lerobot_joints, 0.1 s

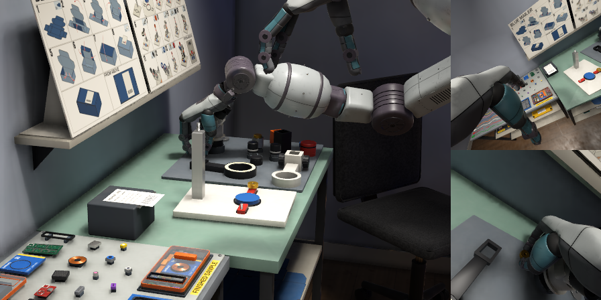R joints 76 24 -31 73 25 -73 24, 954 -254 31, 0 0 -100, 100 -7 0, 9, tips 21 37 153, 24 78 155, 8 54 81. L joints 95 87 -35 123 85 -86 35, 567 445 426, 0 0 -100, -100 0 0, 119, tips 22 14 152, 30 -130 154, 6 -130 154. Torso joints 411. Base. Camera 436 1715 662, 21 -93 -30, -98 -22 1
{"right_j1.pos": 76.3, "right_j2.pos": 24.4, "right_j3.pos": -30.7, "right_j4.pos": 73.4, "right_j5.pos": 25.1, "right_j6.pos": -72.6, "right_j7.pos": 24.4, "right_grip.pos": 8, "right_thumb_x.pos": 20.9, "right_thumb_y.pos": 37.0, "right_thumb_z.pos": 153.2, "right_index_x.pos": 23.5, "right_index_y.pos": 78.2, "right_index_z.pos": 155.2, "right_middle_x.pos": 8.5, "right_middle_y.pos": 54.5, "right_middle_z.pos": 81.2, "left_j1.pos": 95.2, "left_j2.pos": 87.4, "left_j3.pos": -34.5, "left_j4.pos": 123.3, "left_j5.pos": 85.1, "left_j6.pos": -86.4, "left_j7.pos": 34.8, "left_grip.pos": 100, "left_thumb_x.pos": 21.5, "left_thumb_y.pos": 13.6, "left_thumb_z.pos": 151.9, "left_index_x.pos": 29.9, "left_index_y.pos": -129.6, "left_index_z.pos": 153.6, "left_middle_x.pos": 5.8, "left_middle_y.pos": -130.1, "left_middle_z.pos": 154.5, "t1.pos": 411.0, "forward.pos": 0.0, "left.pos": 0.0, "turn_left.pos": 0.0}

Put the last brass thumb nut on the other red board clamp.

{"right_j1.pos": 76.0, "right_j2.pos": 25.1, "right_j3.pos": -30.4, "right_j4.pos": 77.5, "right_j5.pos": 25.5, "right_j6.pos": -75.7, "right_j7.pos": 25.2, "right_grip.pos": 0, "right_thumb_x.pos": 22.1, "right_thumb_y.pos": 45.2, "right_thumb_z.pos": 151.5, "right_index_x.pos": 24.5, "right_index_y.pos": 70.4, "right_index_z.pos": 153.3, "right_middle_x.pos": 8.5, "right_middle_y.pos": 55.6, "right_middle_z.pos": 79.3, "left_j1.pos": 95.2, "left_j2.pos": 87.5, "left_j3.pos": -34.5, "left_j4.pos": 123.4, "left_j5.pos": 85.2, "left_j6.pos": -86.3, "left_j7.pos": 34.8, "left_grip.pos": 100, "left_thumb_x.pos": 21.5, "left_thumb_y.pos": 13.6, "left_thumb_z.pos": 151.9, "left_index_x.pos": 29.9, "left_index_y.pos": -129.6, "left_index_z.pos": 153.6, "left_middle_x.pos": 5.8, "left_middle_y.pos": -130.1, "left_middle_z.pos": 154.5, "t1.pos": 411.1, "forward.pos": 0.0, "left.pos": 0.0, "turn_left.pos": 0.0}
